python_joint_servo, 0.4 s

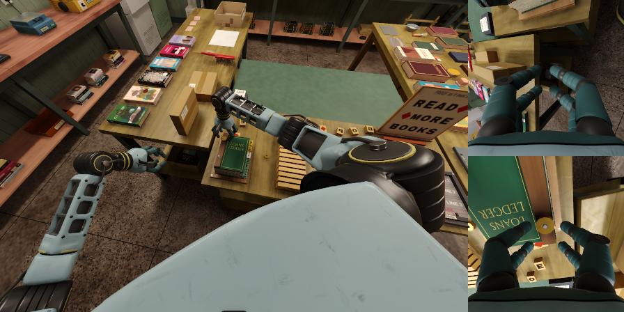R joints 42 26 -44 66 44 -88 -14, 548 -235 120, 0 0 -100, 79 61 0, 41, tips 19 -29 131, 19 29 131, -19 28 131, -19 -29 131. L joints 27 29 -37 95 -123 67 169, 525 74 188, 27 -54 -80, -63 52 -57, 11, tips 19 13 131, 19 -14 131, -19 -14 131, -19 14 131. Torso joints 916. Base. Head -30 60. Camera 112 -34 739, 43 -25 -87, -50 -87 0
right.servo_j([0.741, 0.447, -0.765, 1.154, 0.769, -1.541, -0.251])
right.gripper.move(0.041)
right.move_thumb(0.019, -0.029, 0.131)
right.move_index(0.019, 0.029, 0.131)
right.move_middle(-0.019, 0.028, 0.131)
right.move_ring(-0.019, -0.029, 0.131)
left.servo_j([0.470, 0.500, -0.639, 1.659, -2.155, 1.174, 2.943])
left.gripper.move(0.011)
left.move_thumb(0.019, 0.013, 0.131)
left.move_index(0.019, -0.014, 0.131)
left.move_middle(-0.019, -0.014, 0.131)
left.move_ring(-0.019, 0.014, 0.131)
torso.move(0.916)
base.move(0.000, 0.000, 0.000)
head.move(-0.524, 1.047)

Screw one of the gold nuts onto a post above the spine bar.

right.servo_j([0.851, 0.457, -0.954, 1.102, 0.901, -1.475, -1.215])
right.gripper.move(0.042)
right.move_thumb(0.019, -0.030, 0.131)
left.servo_j([0.471, 0.501, -0.638, 1.661, -2.154, 1.176, 2.944])
left.move_thumb(0.019, 0.014, 0.131)
torso.move(0.915)
